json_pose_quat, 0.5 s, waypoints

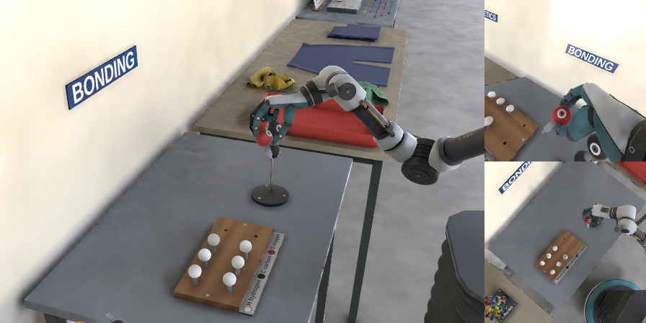R 597 -294 239, 34 38 -86, 91 10 40, 35, tips 15 20 124, 24 70 125, 7 71 125, -10 42 56, -22 42 51. Base. Camera 431 910 823, 16 -86 -48, -98 -19 2
{"arm": {"position": [0.597, -0.294, 0.239], "rotation": [0.010, 0.618, 0.742, 0.261], "gripper": 0.035, "thumb": [0.015, 0.020, 0.124], "index": [0.024, 0.070, 0.125], "middle": [0.007, 0.071, 0.125], "ring": [-0.010, 0.042, 0.056], "little": [-0.022, 0.042, 0.051]}, "base": [0.000, 0.000, 0.000]}

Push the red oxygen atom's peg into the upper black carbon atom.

{"arm": {"position": [0.593, -0.406, 0.304], "rotation": [-0.095, 0.800, 0.535, 0.253], "gripper": 0.021, "thumb": [0.016, 0.035, 0.121], "index": [0.023, 0.062, 0.124], "middle": [0.006, 0.064, 0.123], "ring": [-0.010, 0.042, 0.057], "little": [-0.021, 0.041, 0.052]}}
